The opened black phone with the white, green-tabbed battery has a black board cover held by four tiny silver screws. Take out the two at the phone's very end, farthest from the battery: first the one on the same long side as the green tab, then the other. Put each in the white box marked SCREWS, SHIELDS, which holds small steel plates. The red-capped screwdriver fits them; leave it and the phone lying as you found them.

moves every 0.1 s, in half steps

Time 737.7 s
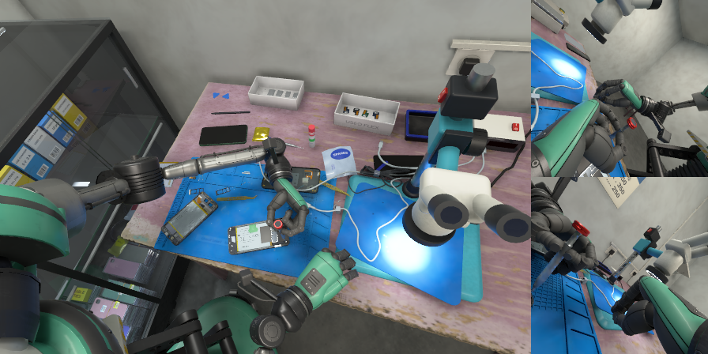C557 R517659292549579537555439556000t513540623i521548625m504550625r488551622l472553609e479638174 L485652304455514412411498545000t518462606i519446607m507455563r490457556l478459551e412622329

L500504500
L503504498
L504506495
Ri501503500 L502506496
Ri501503500
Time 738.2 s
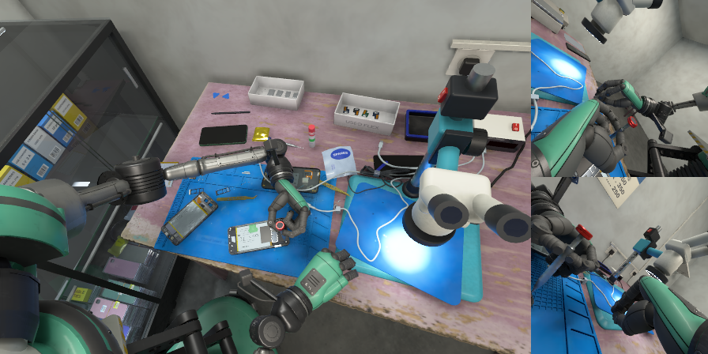C557 R517659292549579537555439556000t513540623i521548625m504550625r488551622l472553609e479638174 L486653303455514412411499545000t519462606i519446607m507455563r490457556l478459551e413622329

Ri501503500
Ri500503500 L500504500
hold
L500504500501494502500
L499504498501484502500e467502509
L497504500498476501500
L497504502498472501500
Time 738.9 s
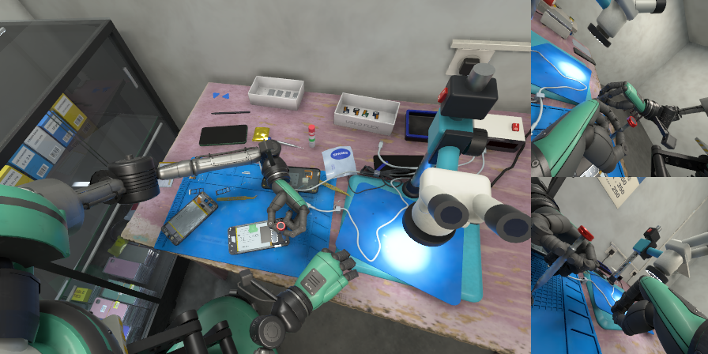C557 R517660292549579537555439556000t513540623i521548625m504550625r488551622l472553609e479638174 L486652303462514409408498538000t519462605i519446607m507455563r490457556l478459551e407622330

Ri501502500 L498504501500470500500
L498504501500470500500
L498504501498470501500
Ri500503500 L498504501498470501500
Ri500503500 L498504501500470500500e444496497
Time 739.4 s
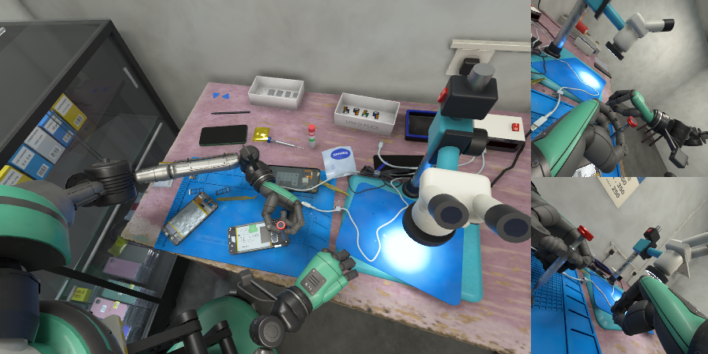C557 R517659292549579537555439556000t513540623i522548625m504550625r488551622l472553609e479638174 L487653303490514401400498510000t519462605i519446607m507455563r490457556l478459551e392623330

Ri500503500 L497504500499470498500
L497504500499468498500
L498504501498468501500
L497504500498470501500
L497504500500470500500
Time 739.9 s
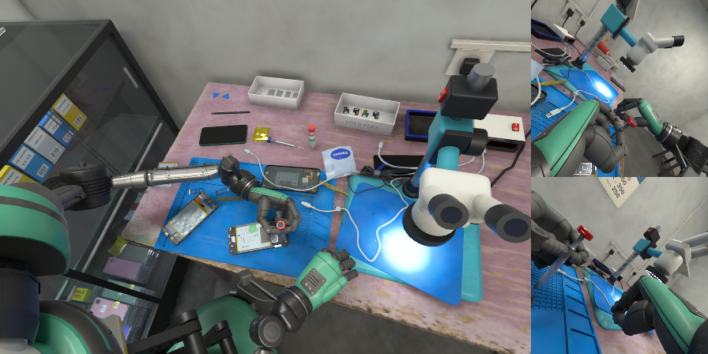C557 R517659292549579537555439556000t513540623i521548625m504550625r488551622l472553609e479638174 L488653303518514403402498481000t519462605i519446607m507455563r490457556l478459551e378622328

L498504501500470500500
L500504500499470498500
L499504498499468498500e461502476
L499504498498468501500
L497504500498470501500
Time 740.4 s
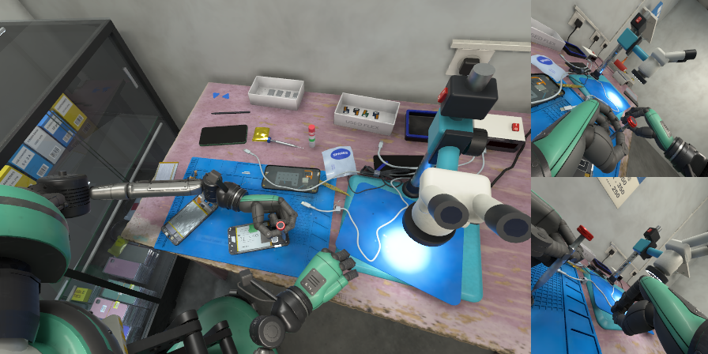C557 R517659292549579537555439556000t513540623i521548625m504550625r488551622l472553609e479638174 L489653304545514412411498455000t519462605i519446607m507455563r490457556l478459551e367622322

L498504501499470498500
L498504501499470498500
L499504498500470500500
L499504498500468500500
Ri500502500 L498504501500468500500
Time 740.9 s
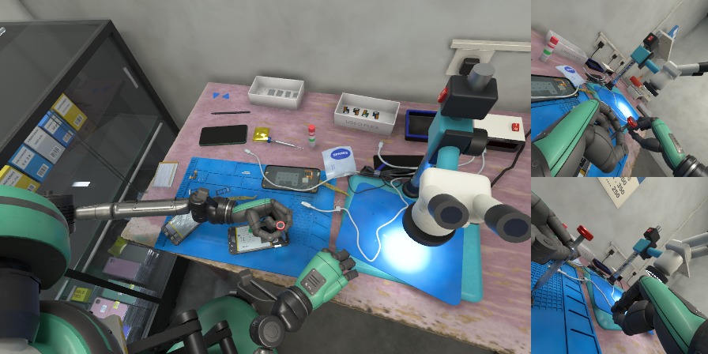C557 R517659292549579537555439556000t513540623i521548625m504550625r488551622l472553609e479638174 L489653304567514427427499432000t519462605i519446607m507455563r490457556l478459551e360625311

L498504501497470500500
L498504501497470500500
L500502500500468500500
L500502500500468500500
L498502501500470500500
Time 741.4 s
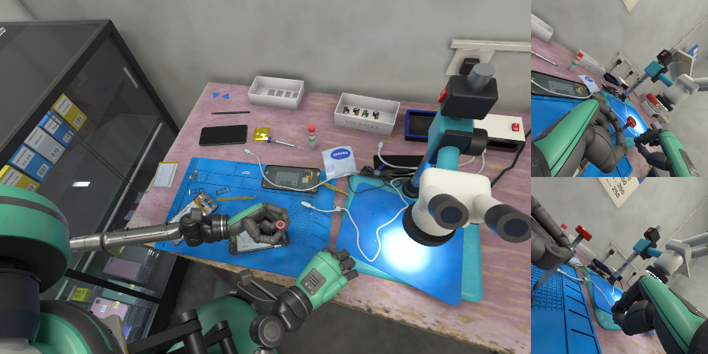C557 R517659292549579537555439556000t513540623i521548625m504550625r488551622l472553609e479638174 L490653305585514449449498414000t519462605i519446607m507455563r490457556l478459551e356631293

Ri501503500 L498502501500470500500
Ri501503500 L498502501499470498500
L500502500499470498500
Ri500503500 L500502500500474500500
L500502500500480500500
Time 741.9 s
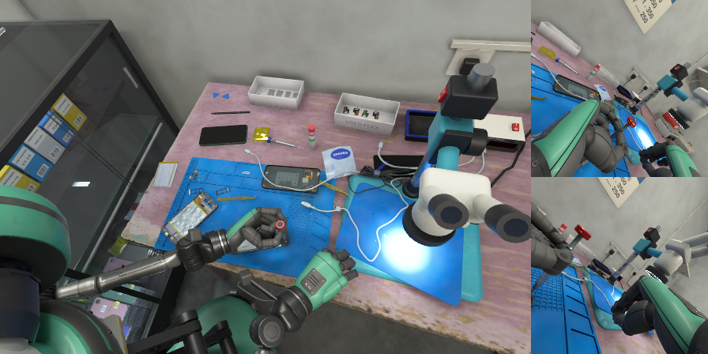C557 R517659292549579537555439556000t513540623i522548625m504550625r488551622l472553609e479638174 L490654306595514471471498404000t519462605i519446607m507455563r490457556l478459551e361634267

L498502501500488500500
hold
hold
hold
L500500500
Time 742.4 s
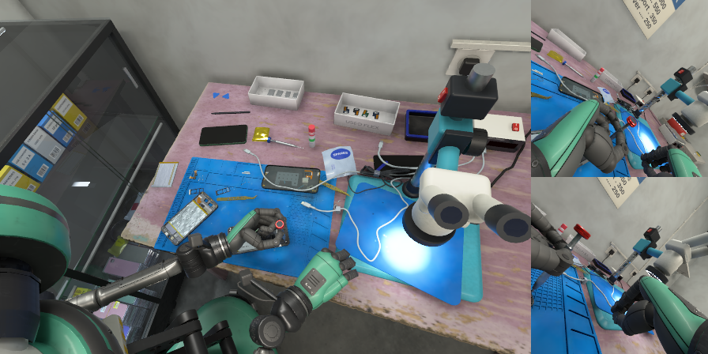C557 R517659292549579537555439556000t513540623i521548625m504550625r488551622l472553609e479638174 L490654306596514477477498403000t519462605i519446607m507455563r490457556l478459551e363634260

L500496500
L500492500
L501488502500502500500
L500488500500508500500
L500488500500518500500
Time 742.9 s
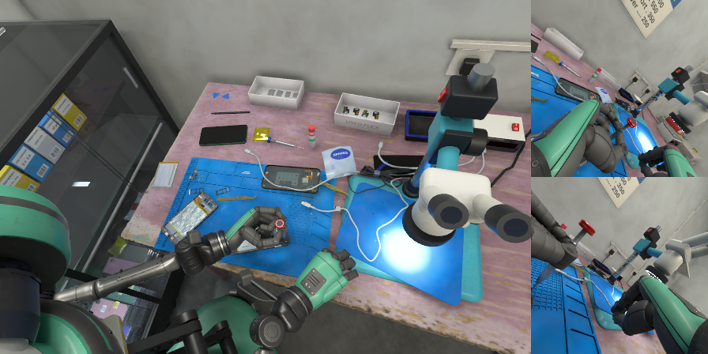C557 R517659292549579537555439556000t513540623i521548625m504550625r488551622l472553609e479638174 L490651306595514473473498404000t518462605i519446607m507455563r490457556l478459551e360634266

L498490501500528500500
L500492503500534500500
L501496502500536500500
L500498500500536500500
L500498500500536500500
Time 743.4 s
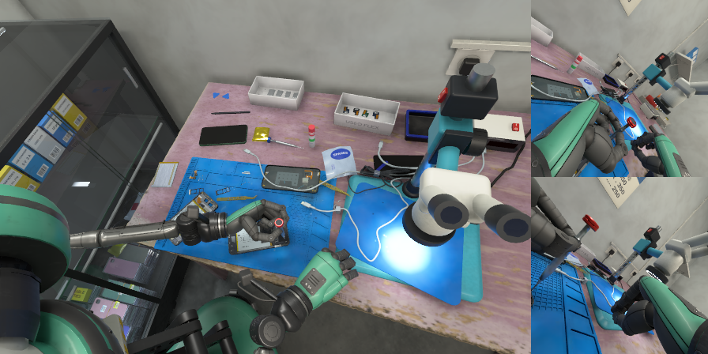C557 R517659292549579537555439556000t513540623i521548625m504550625r488551622l472553609e479638174 L489650305582514445444498417000t518462605i519446607m507455563r490457556l478459551e355629297

L500500500500538500500
L501500502501538502500
Ri500502500 L501500502501536502500
L500500500500536500500t501485492
L500498500500538500500
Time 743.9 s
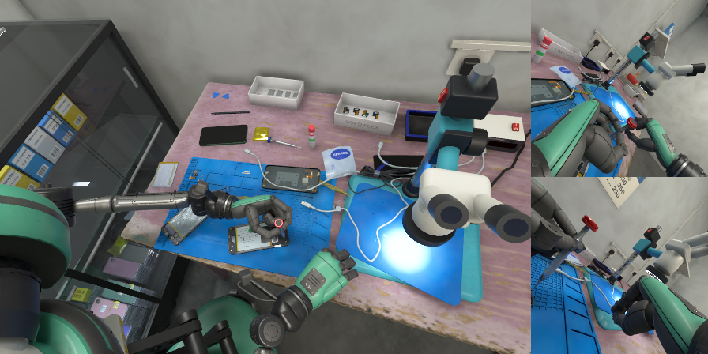C557 R517659292549579537555439556000t513540623i521548625m504550625r488551622l472553609e479638174 L489650304558513420419498441000t518462606i519446607m507455563r490457556l478459551e360623316

L501498502501538502500e536482555
L501500502501536502500
L500500500501536502500
L500498500500536500500
L500500500500536500500
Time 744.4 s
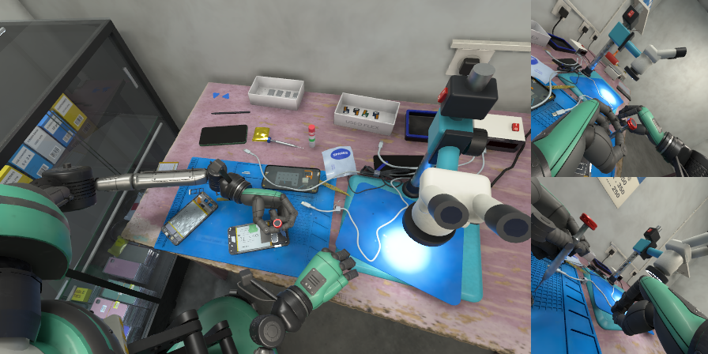C557 R517659292549579537555439556000t513540623i521548625m504550625r488551622l472553609e479638174 L488649304527513405404498472000t517462606i519446607m507455563r490457556l478459551e371620327

L502500499501536502500
L503500500501536502500e558498523
Ri501503500 L501500502501536502500
Ri501503500 L500498500500538500500
Ri501503500 L502498499500538500500
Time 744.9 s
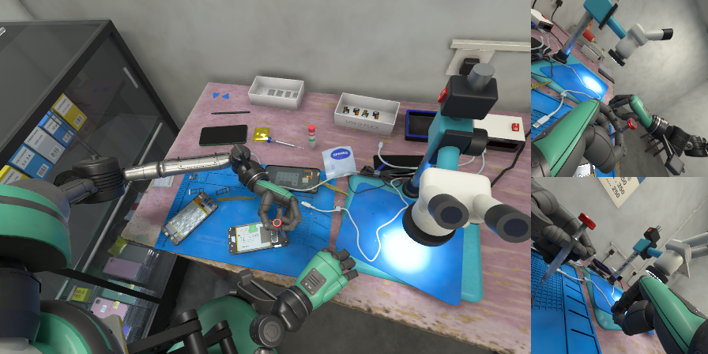C557 R517659292549579537555439556000t513540623i521548625m504550625r488551622l472553609e479638174 L487649304493513401400498507000t517462606i519446607m507455563r490457556l478459551e387621332

Ri500503500 L502498499501536502500
Ri500503500 L502500499501536502500
L500500497500536500500
L500498497500536500500
L500500500502528499500
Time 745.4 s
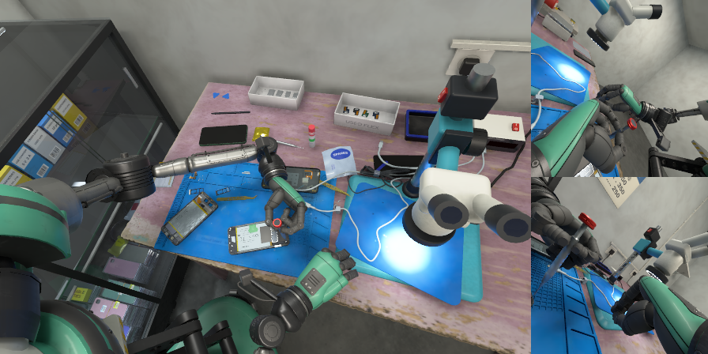C557 R517660292549579537556439556000t513540623i521548625m504550625r488551622l472553609e479638174 L486649304461513409408498539000t517462606i519446607m507455563r490457556l478459551e406622331

L500502500502520499500
L500506500
L500508500501504502500
L500506500
L500504500
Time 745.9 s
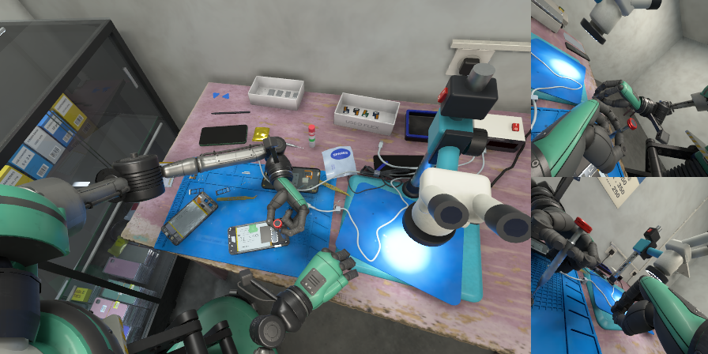C557 R517659292549579537555439556000t513540623i521548625m504550625r488551622l472553609e479638174 L485651304454514412411498546000t517462606i519446607m507455563r490457556l478459551e412621330

hold
hold
Ri500502500
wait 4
L500500500
Ri501503500 L500502500
Ri501503500 L500506500
L500508500
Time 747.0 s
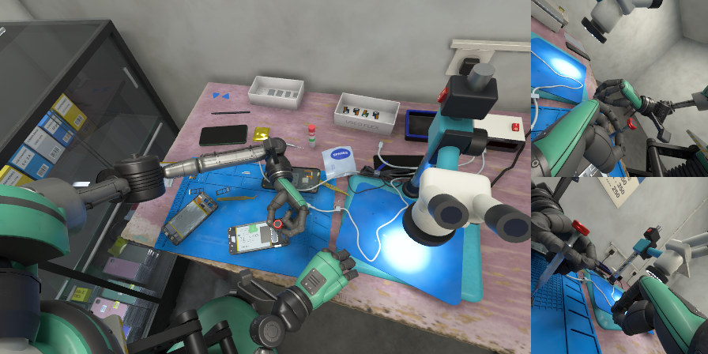C557 R517660292549579537555439556000t513540623i521548625m504550625r488551622l472553609e479638174 L485652304454514412411498546000t517462606i519446607m507455563r490457556l478459551e412621330

Ri500503500 L500508500
hold
L502506499
hold
L500506497
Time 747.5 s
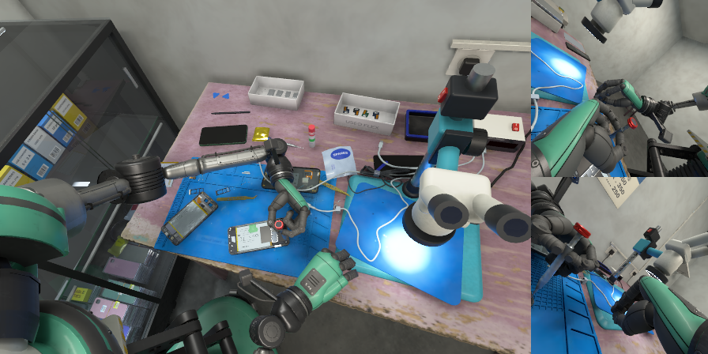C557 R517659292549579537555439556000t513540623i521548625m504550625r488551622l472553609e479638174 L486652304455514412411498546000t518462606i519446607m507455563r490457556l478459551e413621330

L500506497
hold
hold
L500502500
L500498500
L500496500
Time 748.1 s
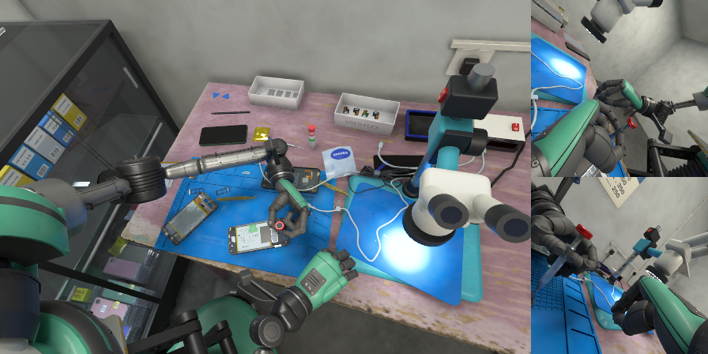C557 R517660292549579537555439556000t513540623i521548625m504550625r488551622l472553609e479638174 L486652303454514412411498546000t518462606i519446607m507455563r490457556l478459551e413622330

L500494500
L500494500
L500496500
Lt503485491
hold
